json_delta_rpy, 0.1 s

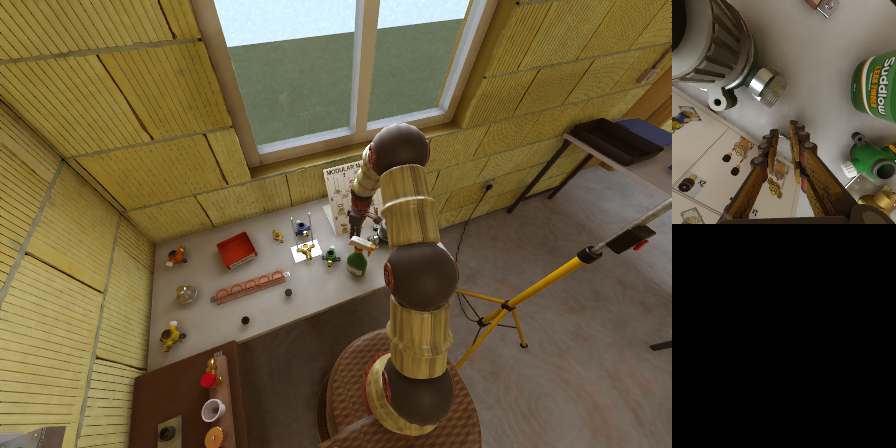R 603 -166 35, 0 1 -100, -62 79 1, 18. Base. Camera 49 161 943, 57 -23 -79, -38 -93 0

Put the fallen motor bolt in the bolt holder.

{"arm": {"position": {"x": 1.4, "y": -1.3, "z": 0.0}, "rotation": {"roll": 0.3, "pitch": -0.3, "yaw": 9.4}}}
